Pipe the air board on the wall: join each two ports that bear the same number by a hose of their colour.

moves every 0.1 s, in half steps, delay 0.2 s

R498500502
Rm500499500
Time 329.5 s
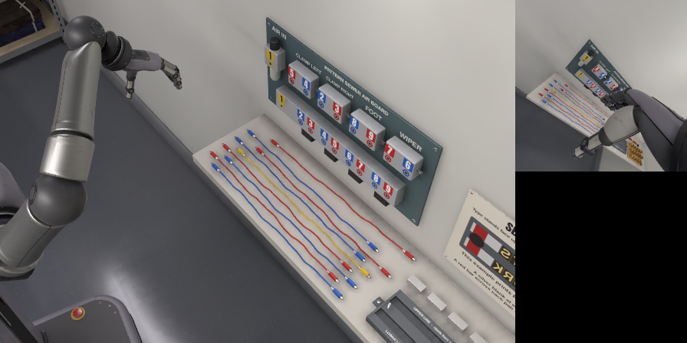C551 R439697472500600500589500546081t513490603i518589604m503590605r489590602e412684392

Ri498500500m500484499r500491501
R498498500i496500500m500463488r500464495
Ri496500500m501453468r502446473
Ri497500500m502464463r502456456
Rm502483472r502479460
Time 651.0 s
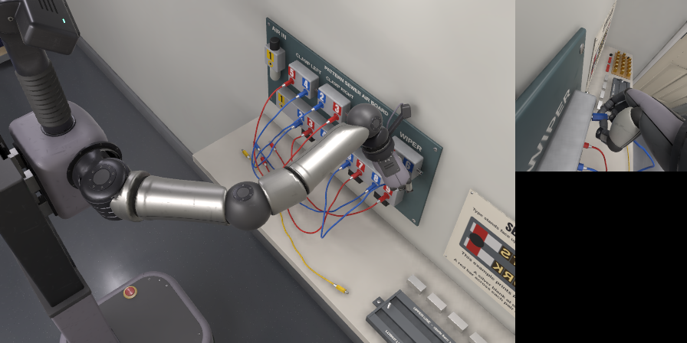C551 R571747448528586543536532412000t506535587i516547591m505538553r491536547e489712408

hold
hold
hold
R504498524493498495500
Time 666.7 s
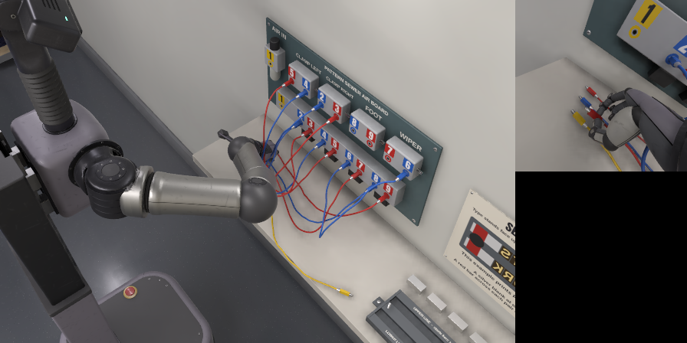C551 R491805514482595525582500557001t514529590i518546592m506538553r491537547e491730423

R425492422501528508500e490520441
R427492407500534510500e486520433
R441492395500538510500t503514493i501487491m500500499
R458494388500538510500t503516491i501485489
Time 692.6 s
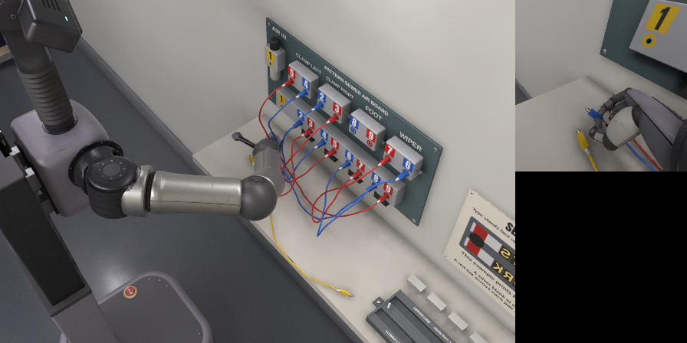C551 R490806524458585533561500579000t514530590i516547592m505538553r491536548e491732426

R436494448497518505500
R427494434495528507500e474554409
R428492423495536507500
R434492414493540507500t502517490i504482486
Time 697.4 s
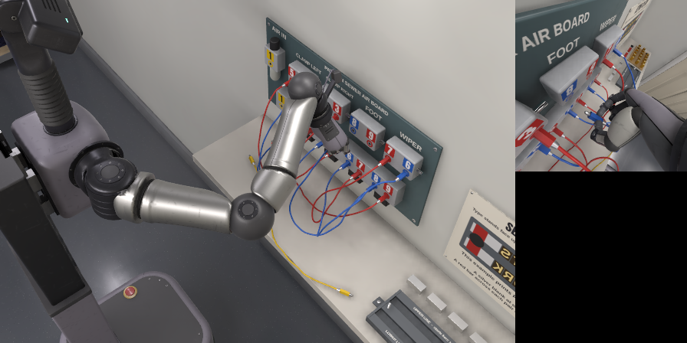C551 R536747475505589545558534426001t510528591i517546591m505538552r491537547e489722408

hold
hold
hold
R505500507498514500500
R515504514498526500500
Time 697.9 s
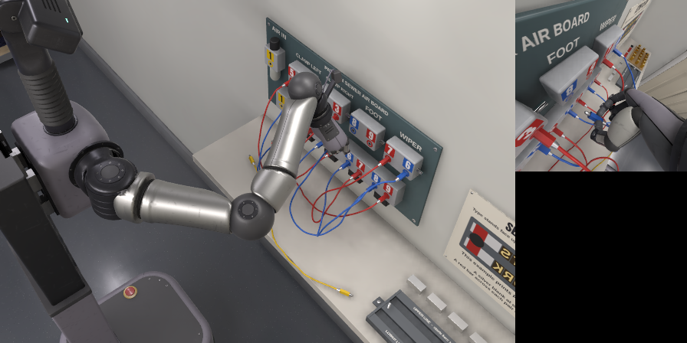C551 R536747475505589545558534426001t510528591i517546591m505538553r491537547e489722408

R520506521498536498500t503510495i501490493e510488545
R522508522498538498500
R515504516498528498500
hold
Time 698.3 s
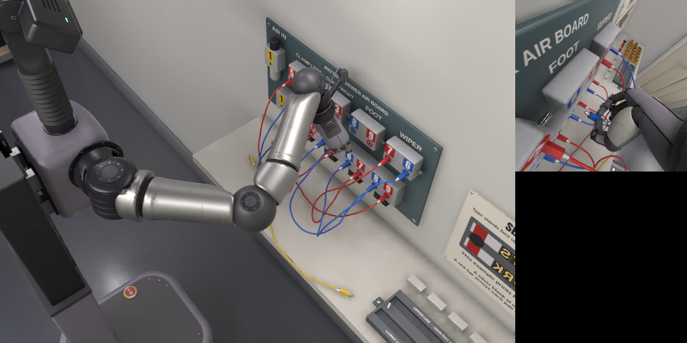C551 R539748477511590543546534418001t511529591i517546591m505538553r491537547e490721412

Rt503512494i501489492
hold
hold
hold
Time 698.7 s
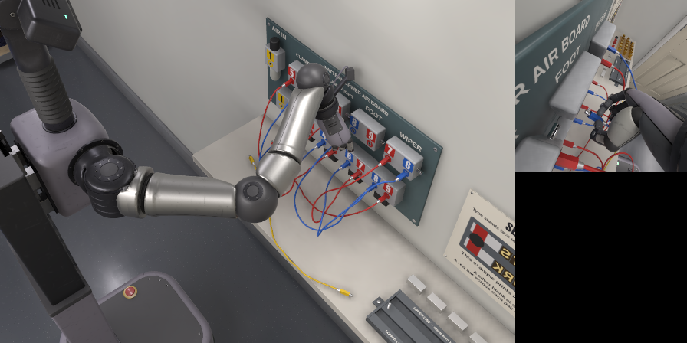C551 R541749478515590541538533414001t511529591i516546591m505538553r491537547e491720416

hold
R500496502502494500500
R502494502502486500500
R507492505504480497500
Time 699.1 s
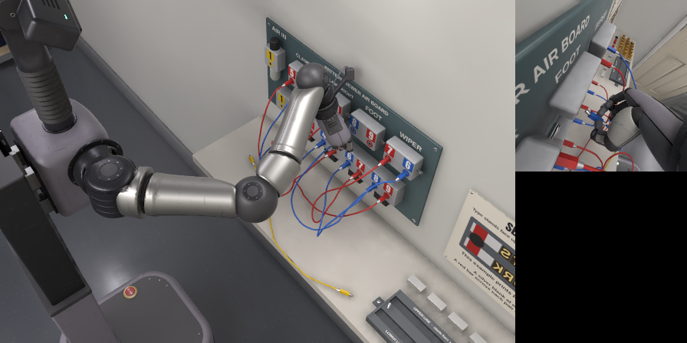C551 R541749479515590541539533414001t511529591i516546591m505538553r491537547e491720416

R509492506502480498500
R510494510495486493500
R510494510486492488500
R506494513476498480500
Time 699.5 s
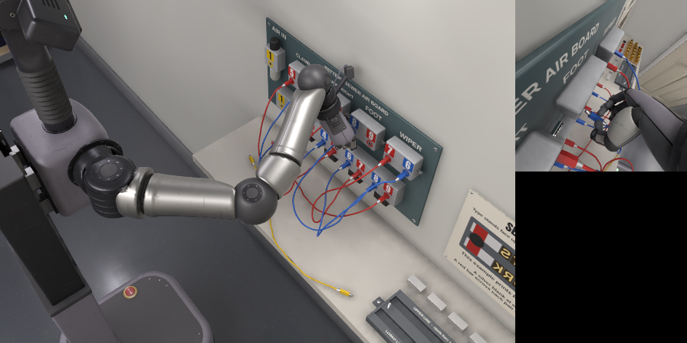C551 R542748479511589544548534419001t511529591i516546591m505538553r491537547e491720415

R504494511471500473500
R502494512468500469500t505514492i503487490
R502494512468500467500t506516491i503485488
R502494512473500472500t507517490i504483486
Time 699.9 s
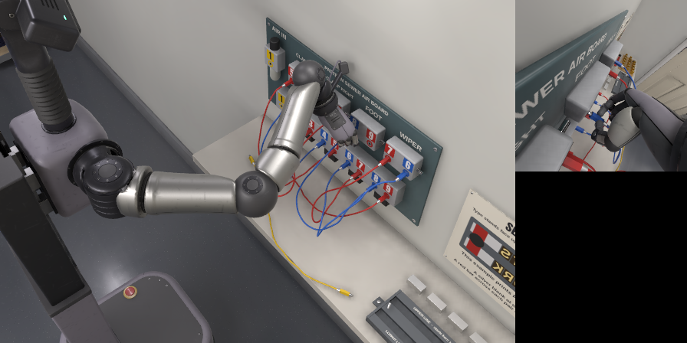C551 R544747480521593531552517416000t509529590i516546592m505538553r491537547e491719419

R504496510480500477500t507519489i505481484e500486520
R504496510487500486500t508521487i505479482
Ri505479481
hold
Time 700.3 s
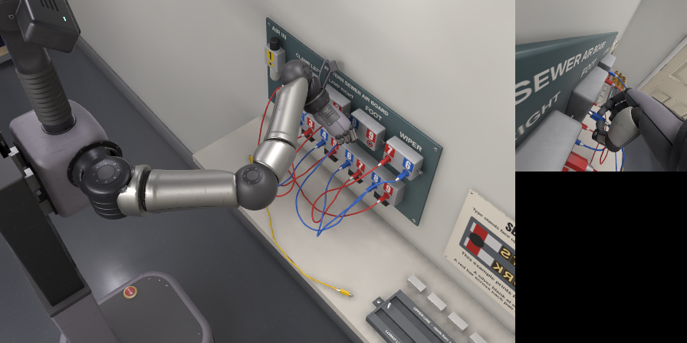C551 R544747480535592517553496415000t509530590i515547592m505538553r491537547e491717422

hold
hold
R504496511508500501500
R504494513519500503500
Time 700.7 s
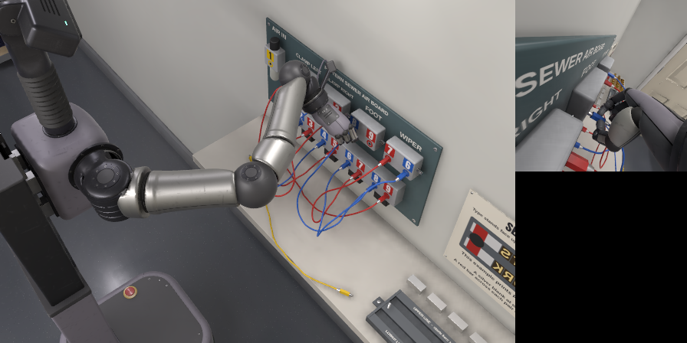C551 R544747480537592515553493415000t509530590i516547592m505538553r491537547e491717423

R506494513528500509500
R506492513535500514500
R506494513538500520500
R506494511538500522500
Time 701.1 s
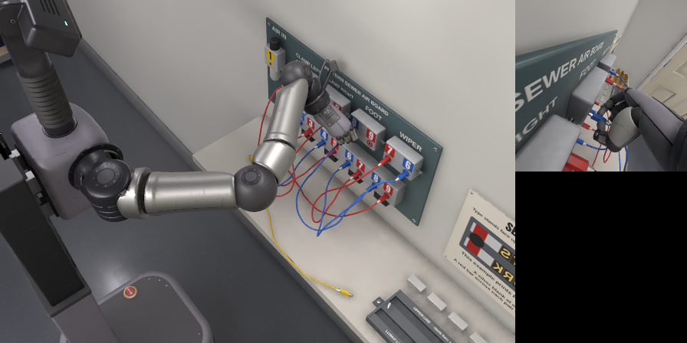C551 R545747481534591525553503415000t507531590i516547592m505538553r491537547e491717421

R506492511536500520500
R506492511529500517500
R504492511520500511500
R504494511
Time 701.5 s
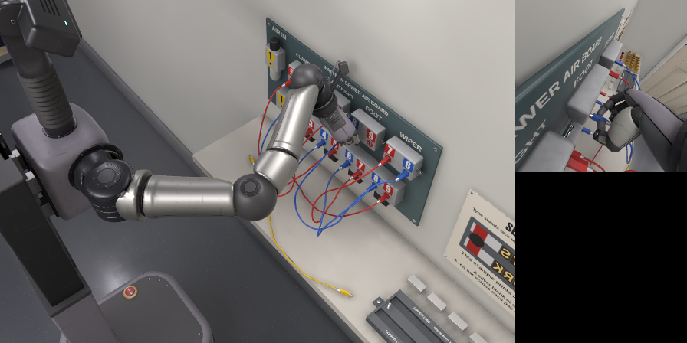C551 R545747481523587543550527418000t507531590i516547592m505538553r491537547e491718417

hold
Rt511520487
hold
hold
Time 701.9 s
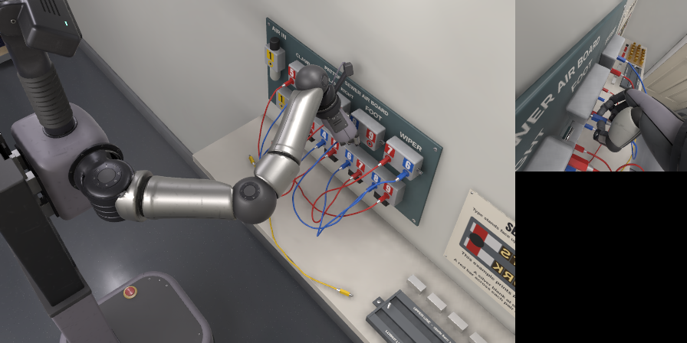C551 R545746482520585548549534420000t507531590i516547592m505538553r491537547e491718415

hold
hold
hold
hold
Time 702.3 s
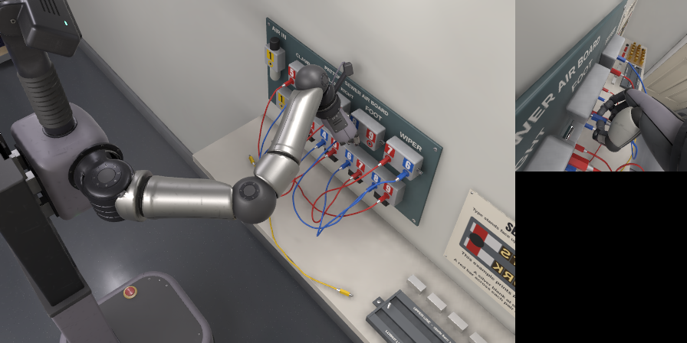C551 R545746482520585548549534420000t508530590i516547592m505538553r491537547e491718415

hold
R502496514495500493500t511525481i507475474
R503494516487500486500t511526480i507475473
R503492516478500479500i507475472
R503492518473500474500t512526480
R503492518468500471500
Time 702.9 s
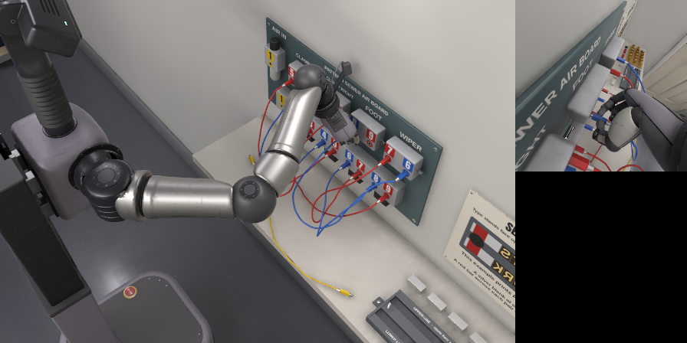C551 R545746482523586546550530419000t509531590i515548592m505538553r491537547e491718416

R503494518468500471500t510525479i507473475
R503494516471500475500e501498528
R503494516478500479500e503504528
R505494515492498489500i508472473e500502512
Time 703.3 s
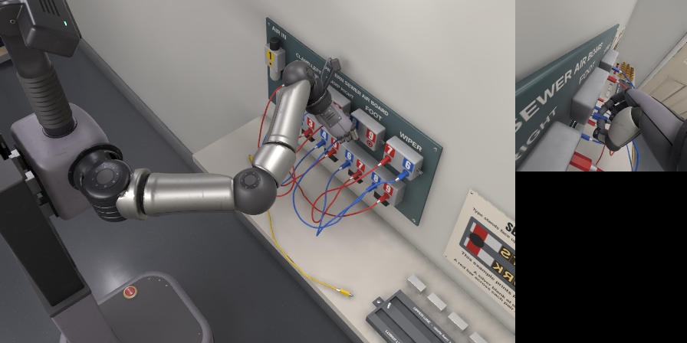C551 R545746482535589530552508415000t509532589i515549593m505538553r491537547e491716420

R505494517508498501500e500500502
R507492517522498512500e499500492
R507492517532500519500e500500486
R507490517536498522500e498502480
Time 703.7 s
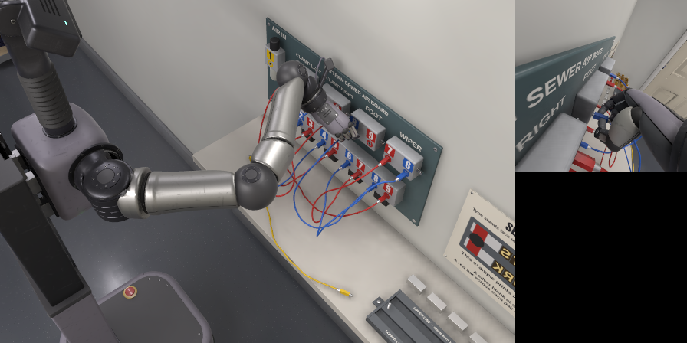C551 R545746482542588523552498415000t508534588i515550593m505538553r491537547e491717422

R507490515537498524500e498502478
R507490515532498521500e499504484
R507490515527498517500e500504490
R505490515518498511500
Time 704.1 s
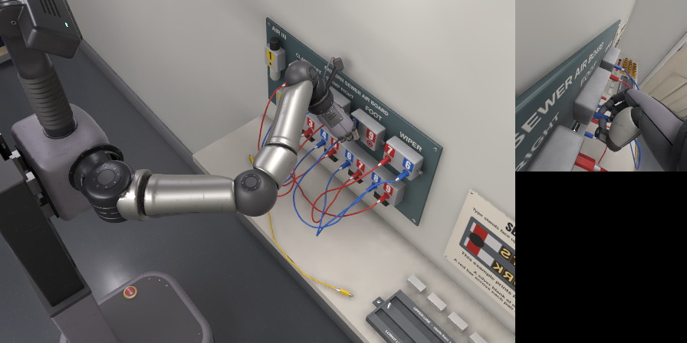C551 R546746483531587539551520416000t508534588i515550593m505538553r491537547e491717419

hold
hold
hold
R502494510
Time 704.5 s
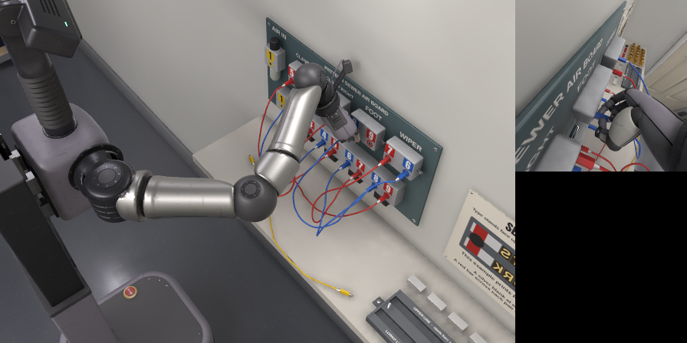C551 R546746483523584549548534419000t508535588i515551593m505538553r491537547e491718417

R501496504t509518487i506475481
R500498502t503507496i502490495
R498496500t500499500i500501500
Rt500498500i500503500
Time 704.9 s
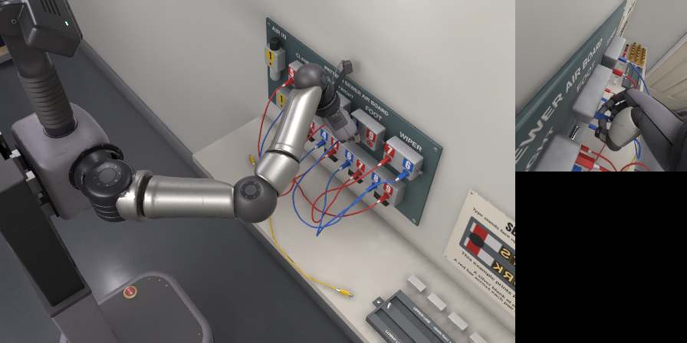C551 R546746483523584550549534420000t507534589i515550593m505538553r491537547e491718415

Rt500500499i500501500
R494494499t500499500i500501500
R490488492t501492500i499505499m500500501r500499501
R478476478t504491501i499506498m500499505r500498504
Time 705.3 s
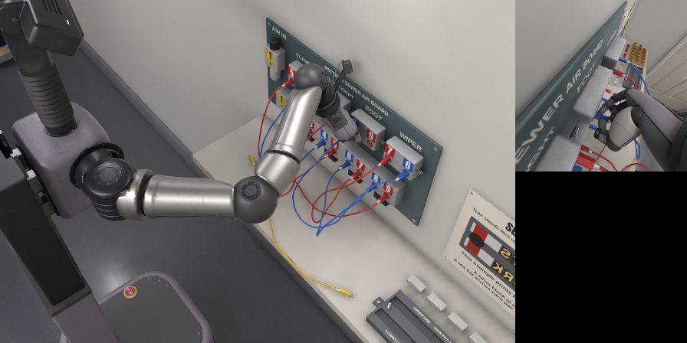C551 R546745483523583550549534420000t507533588i515553594m505538553r491537547e491718415

R464466466500498498500t505492502i500504498r500498505
R447460465499490496500t505496502i500499499m500500505r501498506
R432458473501480496500m500500505
R424462495501470494500r500499503
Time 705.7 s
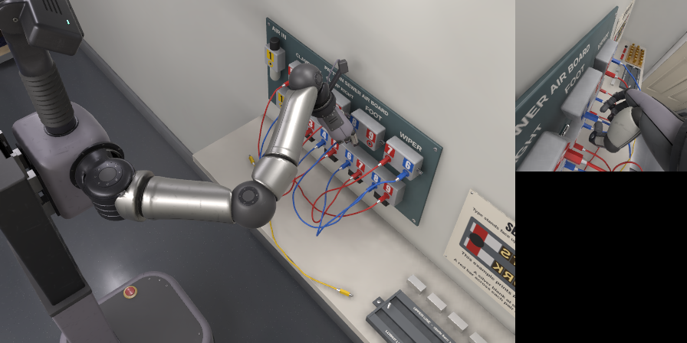C551 R542742480523583550550534420010t511525590i514558592m505537557r491535551e490718411

R421468514501464492500t501500500i500499500m500499503r500500502
R423474534498458490500i500499500
R424478544498456488500m500500501
R426484552498454488500e500500502
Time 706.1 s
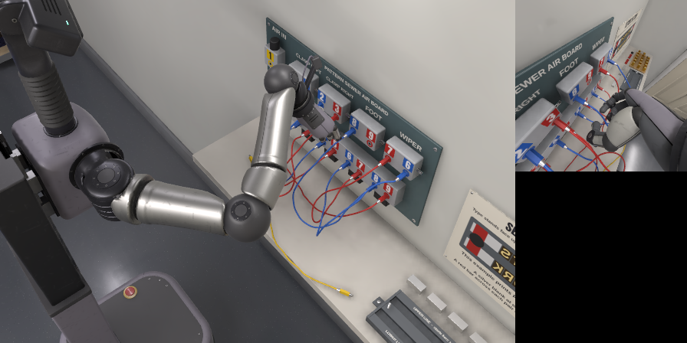C551 R528735480517582555567531432009t514524590i514556592m505536562r492534555e487716403

R427488556500454488500e503506506
R427492560500454490500
R430496561500454490500
R432500563500454490500
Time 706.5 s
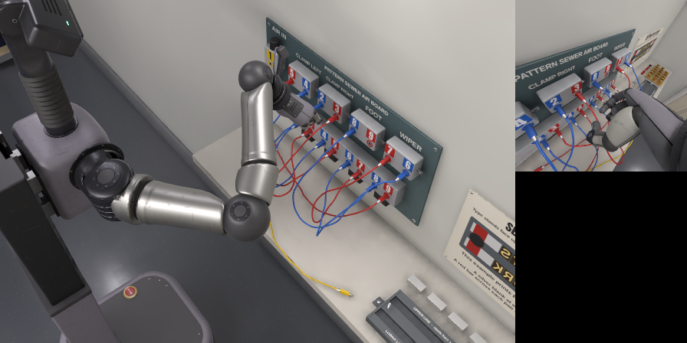C551 R517733487509582557583526450009t514524590i514555592m505537562r492534555e488716403

R434504564500456488500
R436506564500456488500
R436510564500456488500
R438516564500456490500
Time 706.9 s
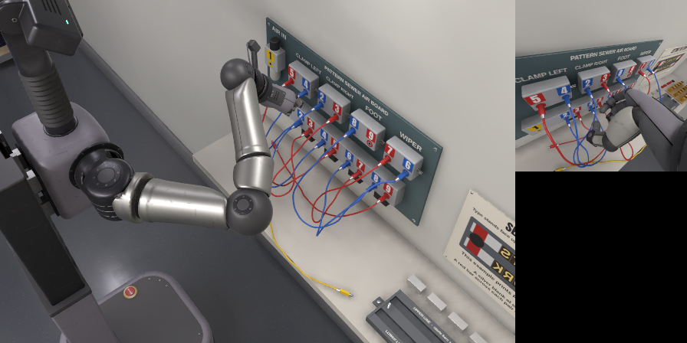C551 R505733498499582558594520474009t514524590i514555592m505537562r492534555e489716406

R440522563500456490500e508514533
R442526563500456490500
R444532563500456488500
R446538560500456488500
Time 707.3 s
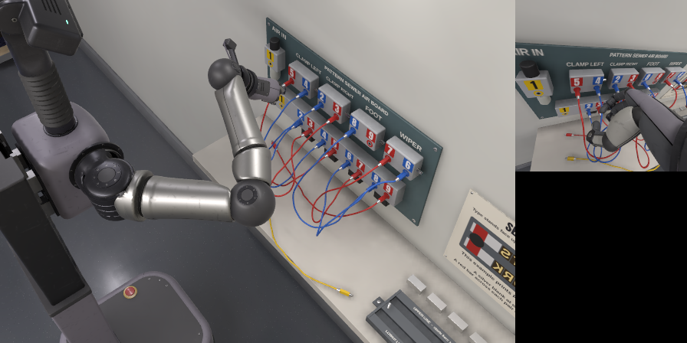C551 R495736509490582556599513499009t514524590i514555592m505537562r492534555e490716412

R449546558500456488500
R454552553500456490500
R458560550500456490500
R463570543500460490500
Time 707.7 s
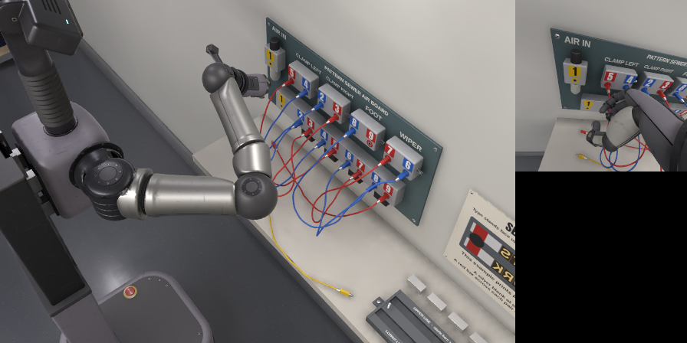C551 R486743519481583552597506525009t514524590i514555592m505537562r492534555e491719418

R470580538500466490500e501544516
R479594528501476494500e498552513
R487606521501486496500e496556511
R502614512e494552503
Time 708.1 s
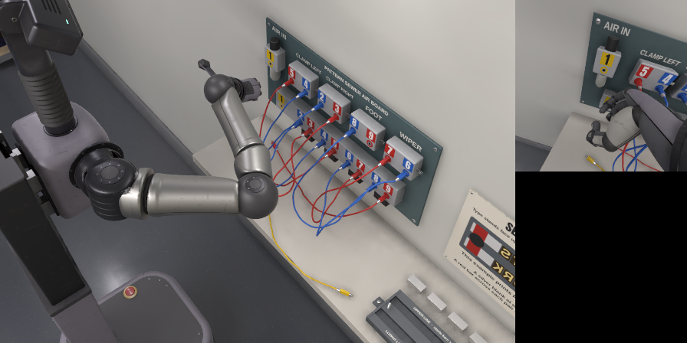C551 R480756526475585547589501546009t514524590i514555592m505537562r492534555e491724421

R517618505500498500500e493552495
R536618500e491550494
R552614497e490546490
R568608494
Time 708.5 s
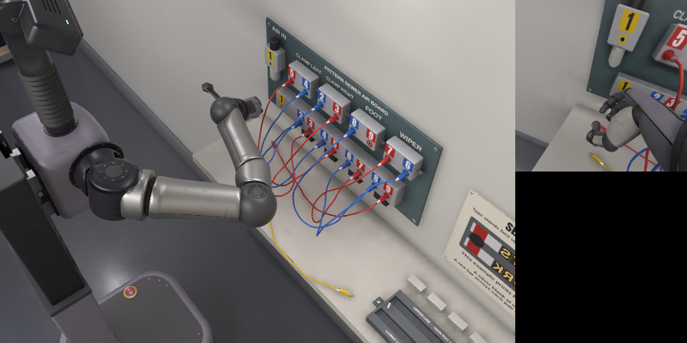C551 R482778528473585546587500550009t514524590i514555592m505537562r492534555e490735422

R578602492
R581592490
R579582490
R566562492
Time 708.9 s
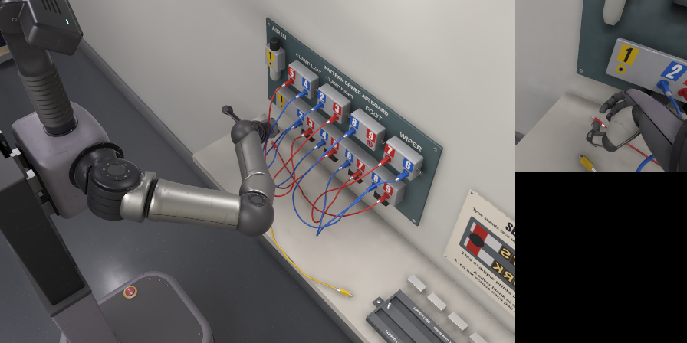C551 R493794527473585546587501550009t514524590i514555592m505537562r492534555e489740421

R548542496
R528522497
hold
hold
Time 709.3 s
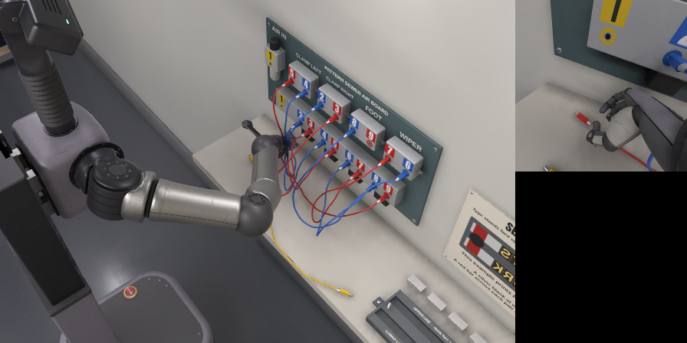C551 R504804526473585546587500550009t514524590i514555592m505537562r492534555e489742423

hold
hold
R491508516e496514511
R484518527500498498500e494522523
R478528536
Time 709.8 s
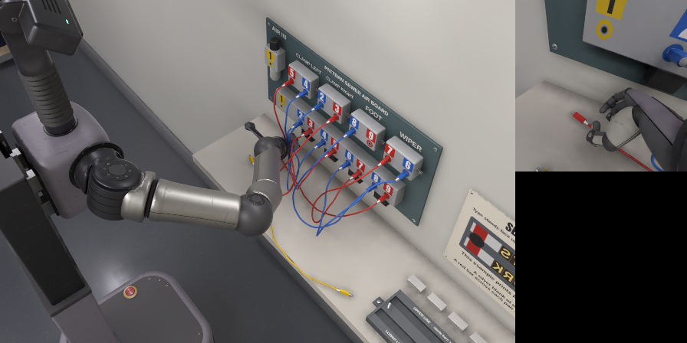C551 R505805525473585546587500550009t514524590i514555592m505537562r492534555e488743423

R482530534
R486530525500498500500
R492528512
R497518505
